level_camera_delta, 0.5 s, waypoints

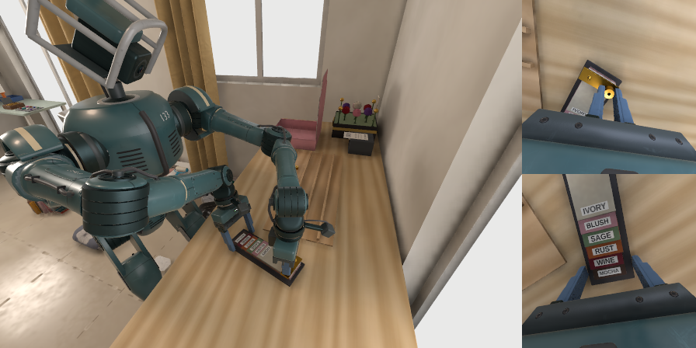R -75 546 494, 24 96 -17, -61 1 -79, 79. L 53 515 369, 1 100 0, -31 0 -95, 16. Base. Camera 563, -1 54 84, 100 3 0

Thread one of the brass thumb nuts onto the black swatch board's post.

R500500500500500500494 L500504501500500500494
